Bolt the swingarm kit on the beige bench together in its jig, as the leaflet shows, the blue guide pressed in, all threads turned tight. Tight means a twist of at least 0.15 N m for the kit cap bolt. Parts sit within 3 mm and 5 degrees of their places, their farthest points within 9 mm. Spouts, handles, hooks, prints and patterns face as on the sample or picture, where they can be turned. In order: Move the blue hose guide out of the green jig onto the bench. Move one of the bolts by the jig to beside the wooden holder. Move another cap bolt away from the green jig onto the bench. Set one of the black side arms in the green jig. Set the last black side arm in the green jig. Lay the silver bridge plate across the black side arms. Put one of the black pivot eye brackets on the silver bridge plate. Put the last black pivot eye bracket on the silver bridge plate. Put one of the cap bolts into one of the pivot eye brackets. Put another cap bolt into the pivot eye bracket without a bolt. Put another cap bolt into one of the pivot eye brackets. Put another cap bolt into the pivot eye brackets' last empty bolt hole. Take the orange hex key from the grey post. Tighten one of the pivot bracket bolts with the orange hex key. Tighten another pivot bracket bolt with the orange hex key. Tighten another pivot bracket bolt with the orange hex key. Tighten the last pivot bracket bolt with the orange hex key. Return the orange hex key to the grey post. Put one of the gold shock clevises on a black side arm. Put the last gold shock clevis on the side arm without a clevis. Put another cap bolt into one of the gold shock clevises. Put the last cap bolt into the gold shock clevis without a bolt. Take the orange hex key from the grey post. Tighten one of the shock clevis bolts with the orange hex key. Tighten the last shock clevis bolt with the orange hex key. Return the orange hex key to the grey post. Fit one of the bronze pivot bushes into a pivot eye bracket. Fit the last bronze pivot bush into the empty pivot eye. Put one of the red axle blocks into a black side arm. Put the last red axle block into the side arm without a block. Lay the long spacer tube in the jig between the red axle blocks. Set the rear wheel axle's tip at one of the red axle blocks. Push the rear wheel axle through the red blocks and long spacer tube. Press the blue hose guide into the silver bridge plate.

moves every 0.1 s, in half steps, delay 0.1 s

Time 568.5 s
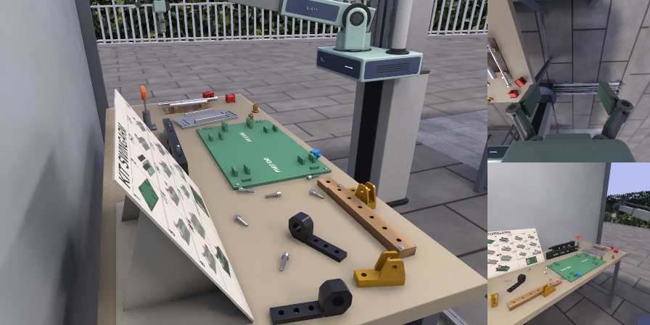C525 R404538701500600500467500594096e428486696

hold
B500503500
B500510500
B500520500
B500530500
B501540500
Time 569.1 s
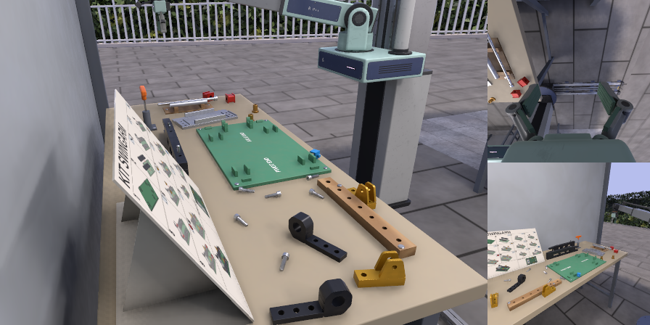C525 R406538696500600500467500594096e429486692

B501549500
B500556500
B500562499
B501566499
B501569500
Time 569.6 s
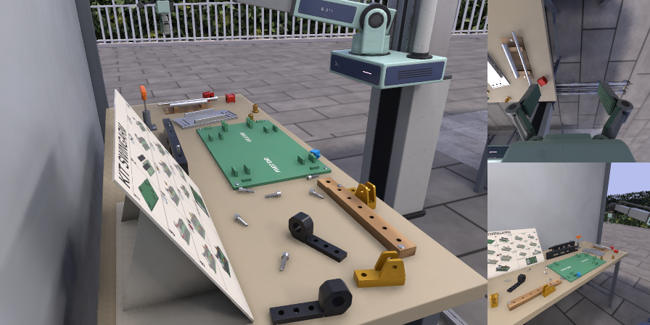C525 R415538670500600500467500594096e438486668

B500571500
B500571500
B501570499
B501567500
B500562500
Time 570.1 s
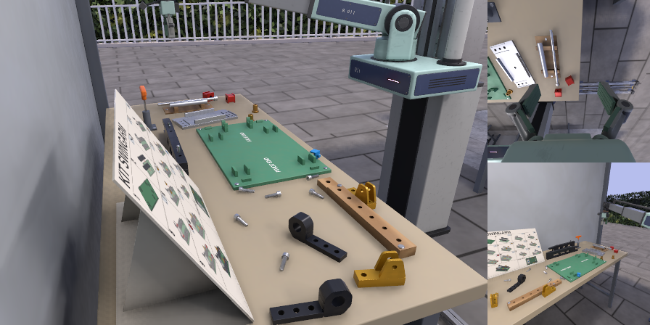C525 R426538635500600500467500595096e449486633

B500556500
B501549499
B501541499
B500532500
B500522500
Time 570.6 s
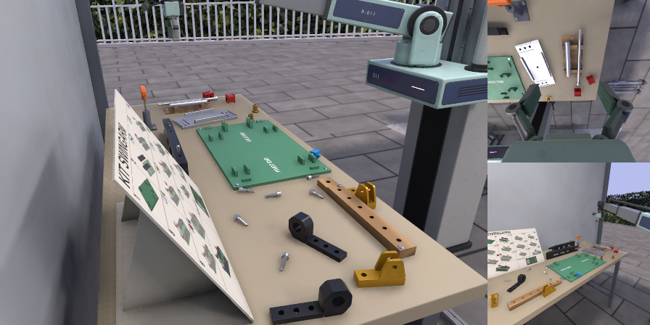C525 R435538610500600500467500595096e458486607

B500512500
hold
hold
hold
hold
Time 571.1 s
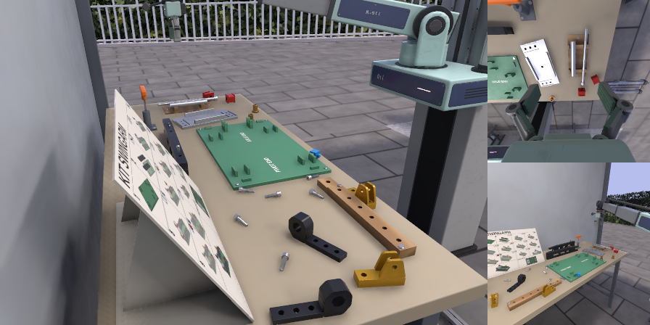C525 R436538606500600500467500595096e460486601

hold
hold
R513506487500498500460
R527510470500496500460
R550518446500494500460
R567524429500490500460
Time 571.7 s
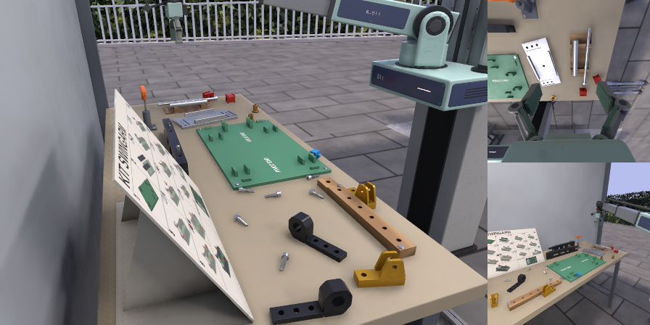C525 R439539603500600500466500594084e462487600

R580530416500490500470
R584534409500488500500
R587534406500488500500
R588534404500488500500
R590534406500488500500
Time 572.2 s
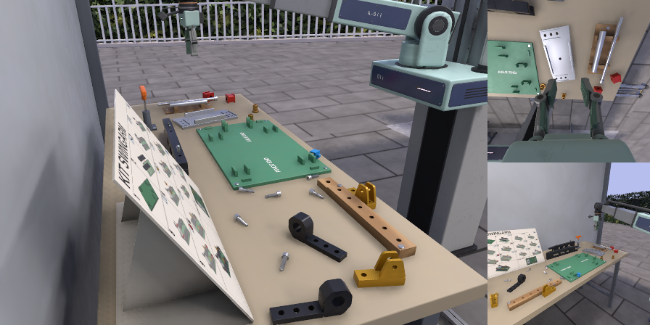C525 R456545584500600500458500591043e479492583

R587536406499488499500
R588536407499488499500
R587534406499488499500
R587534406500488500500
R587534406500488500500
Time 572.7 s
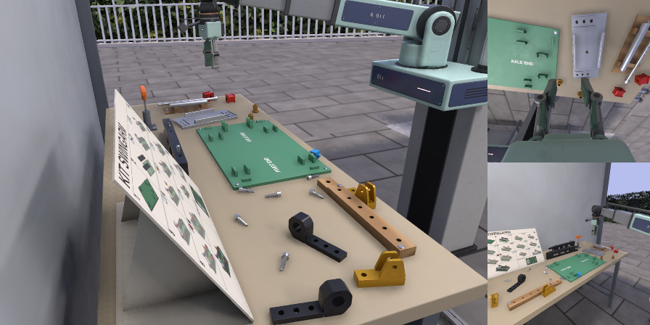C525 R475553564500600500450500587043e498500565

R588536407500490500500
R588536407499490499500
R587536406499490499500
R587536406499488499500
R587536406500488500500
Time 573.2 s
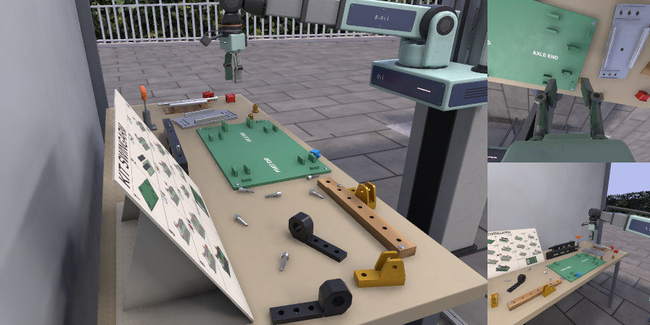C525 R494561543500600500443500583043e517507548

R588536407500488500500
R585536407500490500500
R585536407499490499500
R585538407497490500500
R588538407497490500500
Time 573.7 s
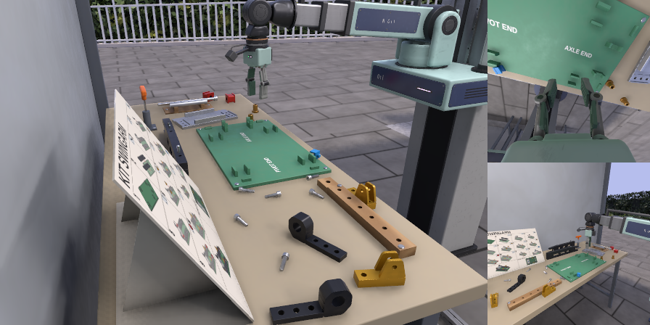C525 R512569522500600501437499578043e535514531

R588540407500490500500
R587538406500490500500
R585542407499492499500
R587542409499492499500
R585544410499494499500
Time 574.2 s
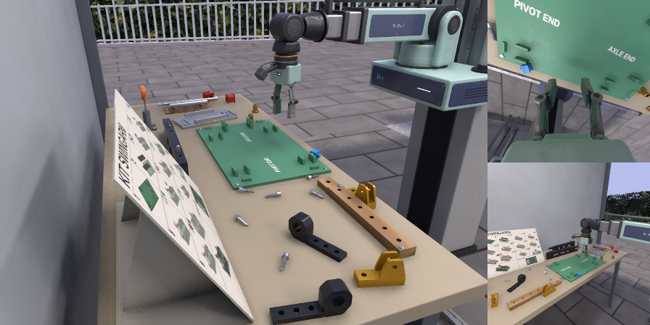C525 R531578502500600501432499573043e552521515

R583544410499494499500
R576544417
R566544430
R545542452500498500500
R525536474
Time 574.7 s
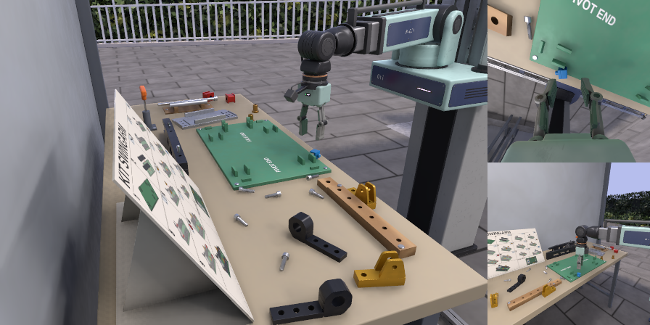C525 R548587484500600500429500571043e566529500

R510522490
R503510497
hold
hold
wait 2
R499514501
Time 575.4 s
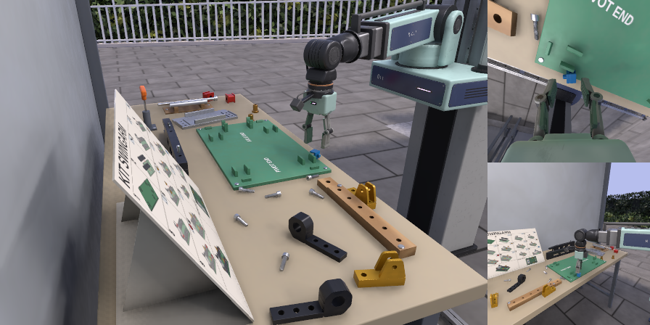C525 R550591482500600500429500570043e569533497

R500528503
R500542503
R500542500
R500538500
R500528500
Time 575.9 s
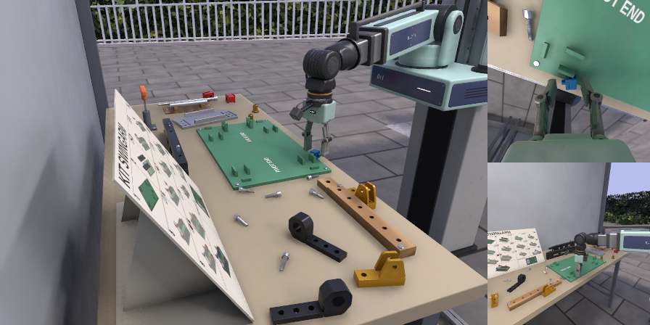C525 R550598482500600500429500570043e569537497

R500518500
hold
R500502500
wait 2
R500500500499500501460
R500500500500500500460
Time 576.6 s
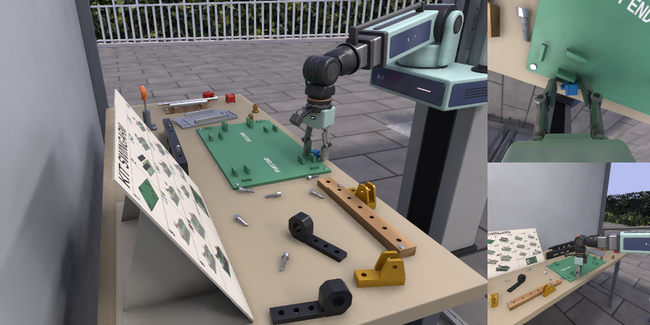C525 R550601482500600500429500570044e569540497

R500500500499500499460
R500500500500500500462
hold
R500500500500500500500
R500490500
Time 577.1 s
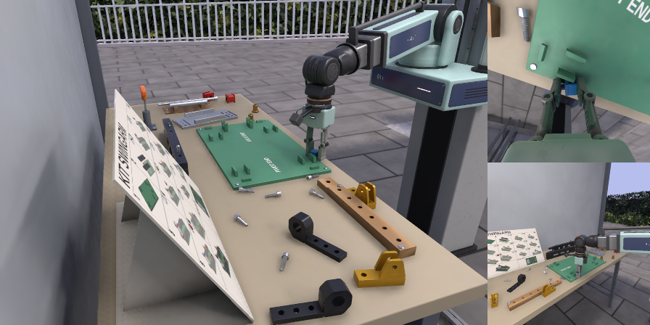C525 R550601482500600500429500570027e569540498

R500472500
R497454492500508500500
R493446476500520500500
R487454462500534500500
R485466452500542500500
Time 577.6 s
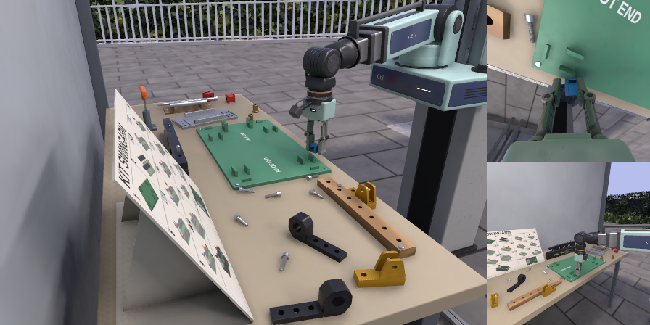C525 R549595481500600500432500573027e568535497

R484478451500544500500
R485486449500544500500
R484490448500544500500
R484494448500546500500
R483496446500546500500
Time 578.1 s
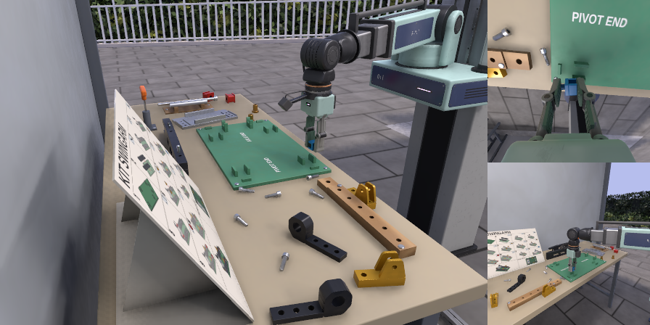C525 R546589470500600500459500591027e565531487

R483500446500546500500
R483502446497546500500
R483502446497546500500
R484504445499544501500
R484506445500544500500
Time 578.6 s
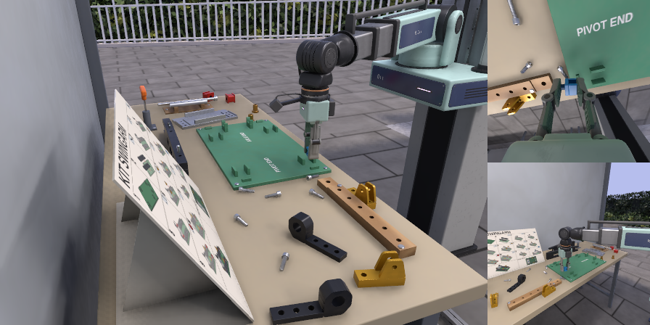C525 R542589459500600500492500600027e560531476

R483508444500544500500
R483508444500546500500
R483510441500546500500
R483512441500546500500
R481514439499546499500
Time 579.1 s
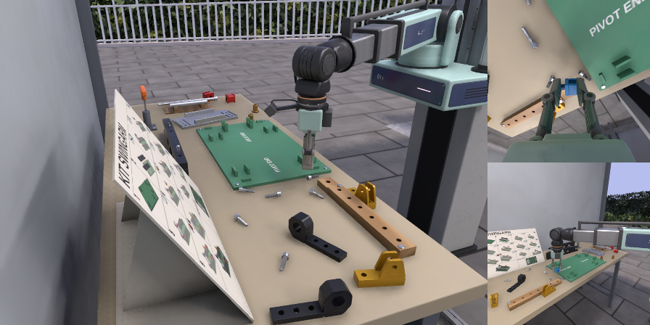C525 R538591446500600500526500597027e556532464

R480516438499544499500
R478520431500544500500
R477528427500544500500
R478536428500536500500
R481542439500524500500
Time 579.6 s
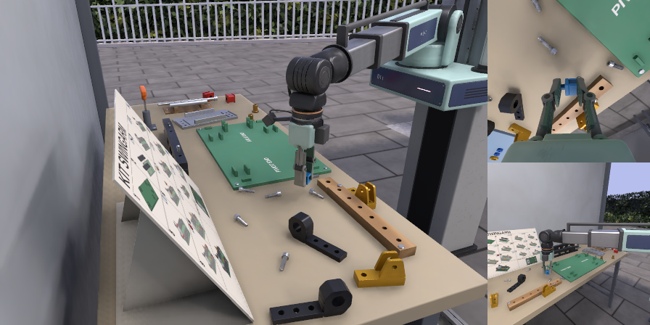C525 R534595432500600500557500582027e550536451

R487542459
R493538479
R499528493
hold
hold
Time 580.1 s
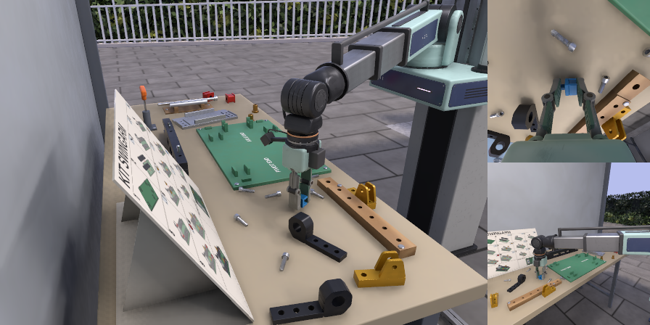C525 R531603424500600500565500576027e547543442

R500502500
hold
hold
R500502500500500500517
hold
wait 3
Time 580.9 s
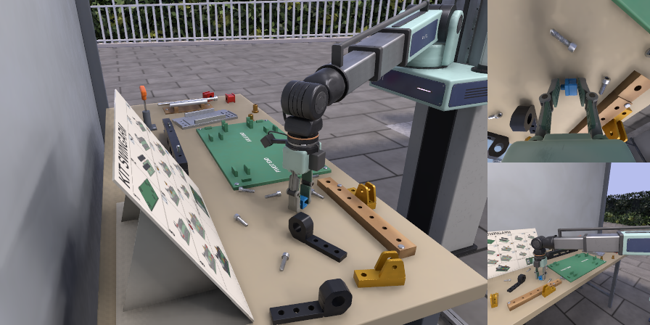C525 R531604424500600500565500576042e547544442

hold
R500490500
R500470500
R496450501499492501500
R492434503497480500500
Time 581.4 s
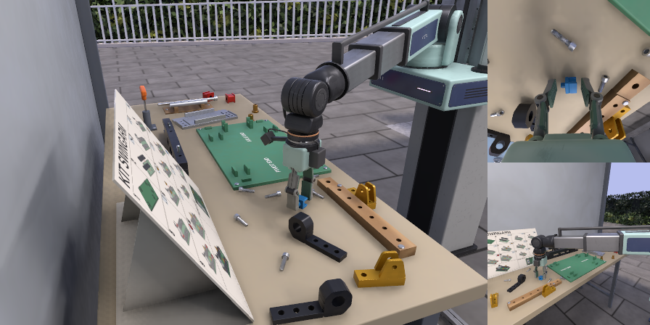C525 R531601424500600500565500576044e547542442

R487434507496468501500
R483444509496460501500
R482460510496456501500
R480472509496454501500
R479478507494454503500
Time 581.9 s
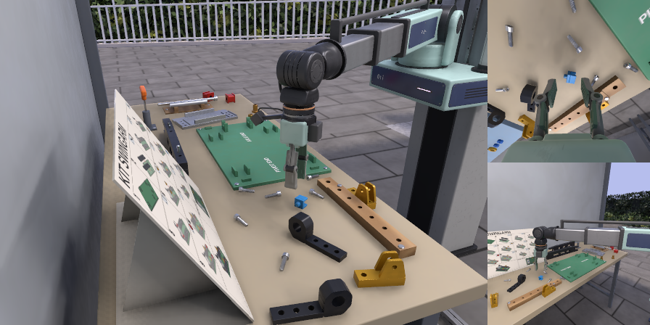C525 R528589425500600497543503590044e545532445

R480480509494454503500
R480484509494456503500
R480486509496456504500
R480490509496456504500
R480490509496454504500
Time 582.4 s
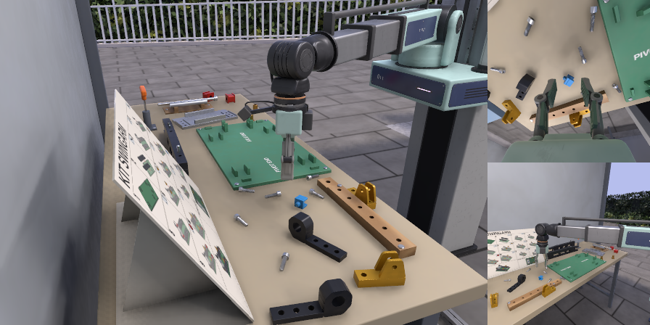C525 R523585427499600493510507599044e542528449

R480492509496454504500
R480492509494454506500
R479494507494456506500
R480496509494456506500
R480498509496456507500
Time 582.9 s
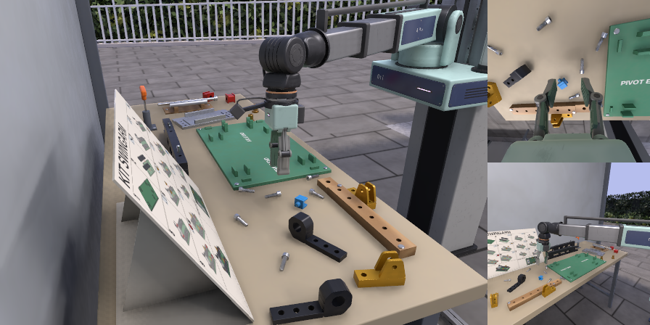C525 R519583429498599489476511597044e538527453

R480498509496454507500
R479500510496454507500
R477500509496454507500
R477502509496456507500
R477502509496456507500
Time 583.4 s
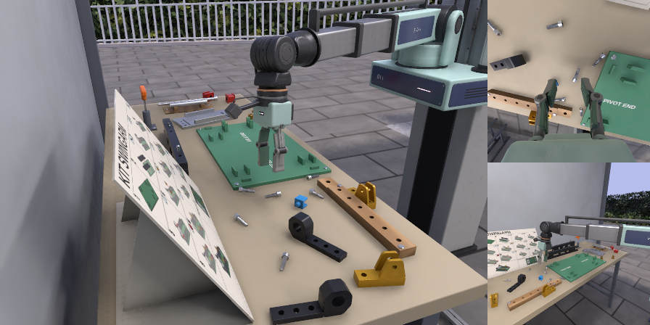C525 R515583431498599485444512582044e535527456

R479502510497456509500
R479504510496456510500
R479504510496456510500
R476506510496456510500
R476506510496454510500
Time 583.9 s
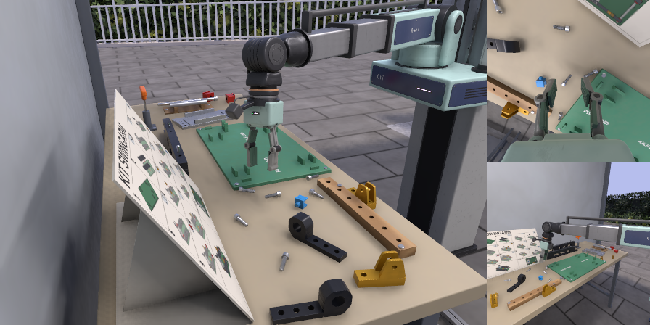C525 R510584433497598481420509559044e531528460

R476508510496454510500
R476510510496456510500
R472514512496456510500
R470520513496460510500
R469530514497464509500
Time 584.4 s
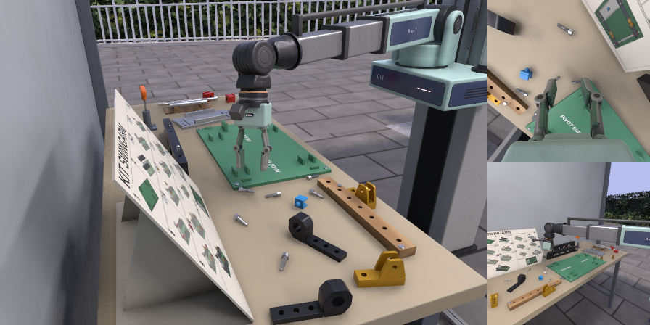C525 R504586435497597477404504529044e526530464

R473536513499474507500
R480538509
R490530504
hold
hold
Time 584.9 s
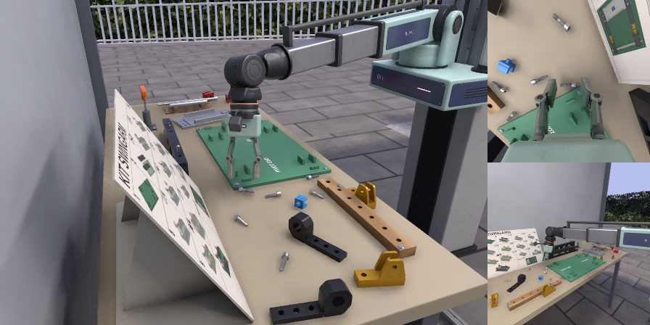C525 R500593438497597475401500514044e522536466

hold
R500500500
hold
R501508501500498500500
R506520503500496500500
R507534501
R507542501500496500500
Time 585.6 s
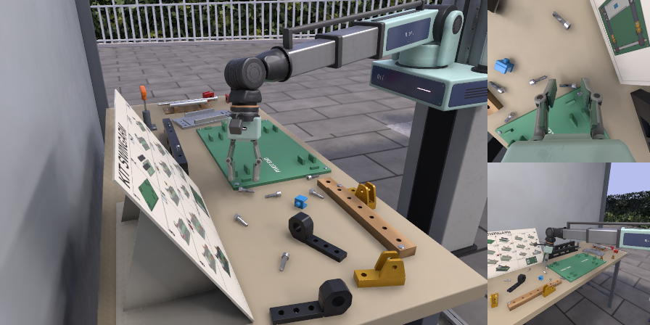C525 R500594438497597475401500514044e522538467

R503542500
R501536501
R500524500
R500512500
hold
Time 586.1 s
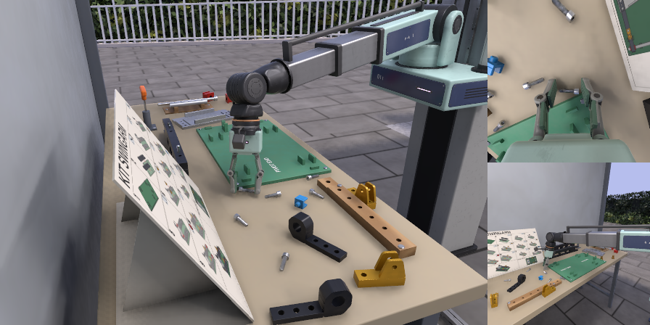C525 R501603438497597475401500512044e522545467

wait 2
R500500500500500500460
R500500500500500500460
R500500500500500500460
R500500500500500500460
R500500500500500500474
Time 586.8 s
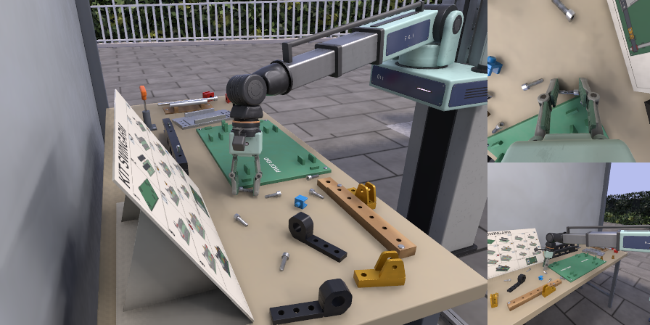C525 R501603438497597475401500512026e522545467

hold
R500492500
R501474499
R515456490500508500500
R539446471501520501500
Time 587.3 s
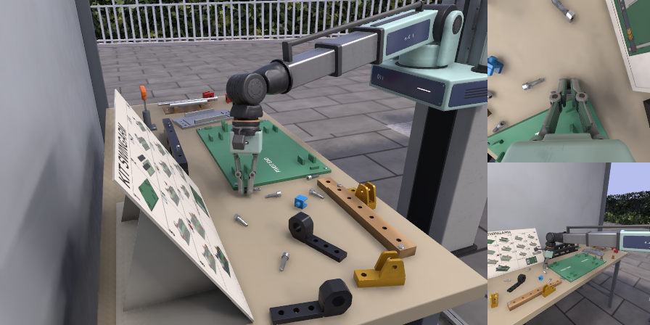C525 R501602438497597475401500512007e522544467

R565448454501532501500
R583458441503540500500
R590470434500542500500
R596480431500544500500
R598492428500544500500
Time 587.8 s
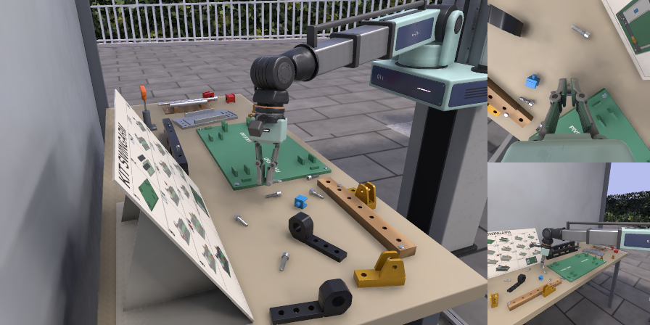C525 R514592428492597478406500533007e537535458

R603500427499544499500
R600514427497540500500
R596528431497534500500
R577542444497524500500
R553552463
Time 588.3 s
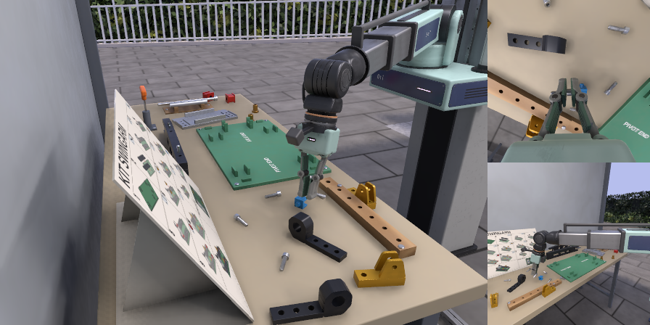C525 R535593413485597481421499561007e559536443

R528552480
R511544491
R503530497
hold
hold
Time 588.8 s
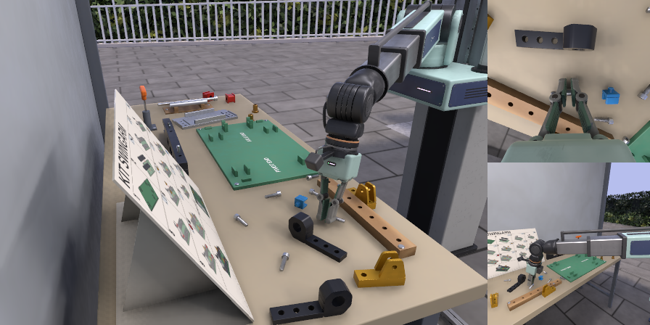C525 R542603407484597481424500565007e565544439

hold
R500502500500502500523
hold
hold
hold
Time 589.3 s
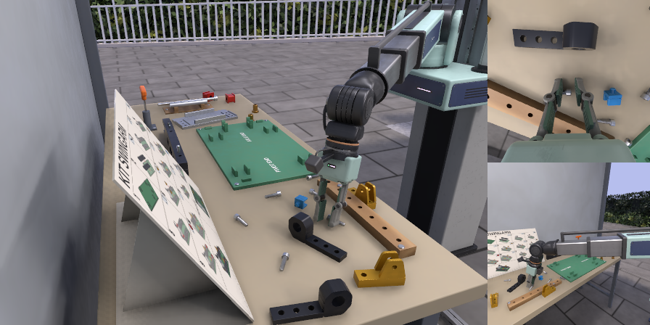C525 R542603407484597481424500566022e566545439

R500498500
R500490500
R500478500
R500466500
R500460500
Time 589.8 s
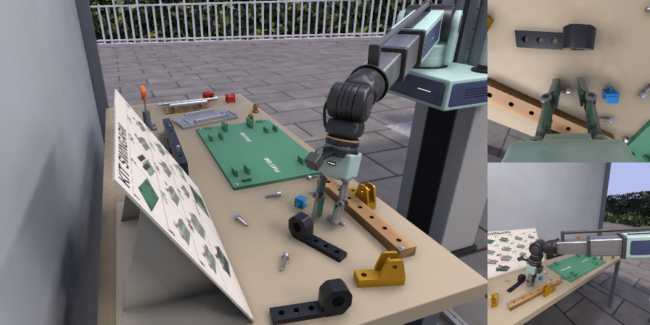C525 R542602407484597481425500566030e566544439

R500462500
R500470500
R500484500
hold
hold
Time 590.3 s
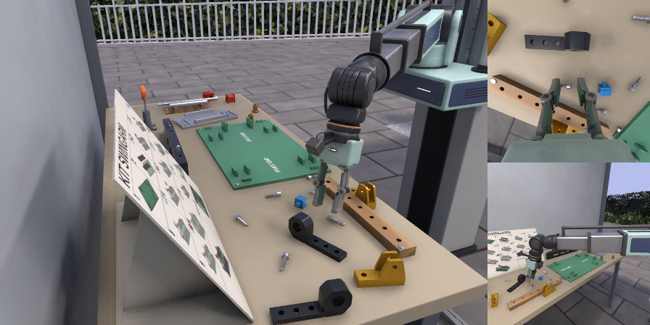C525 R542595407484597481425500566030e566538439

hold
R500498506503492500513
R502496516503484500500
R500492528504474499500
R502492538504466499500
R502490547504460499500
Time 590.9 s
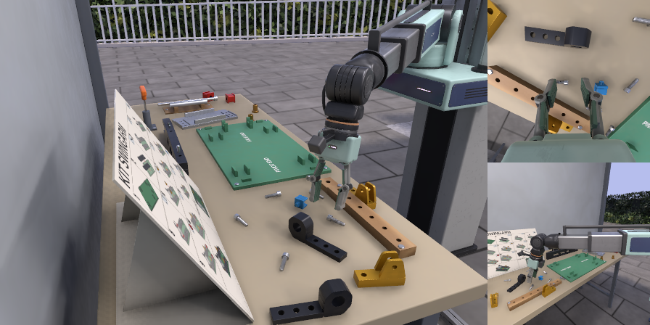C525 R543594410486597481418499558043e565537441

R503490548504456499500
R502488552504454499500
R502490552503454497500
R502490552501454499500
R503492554501454499500
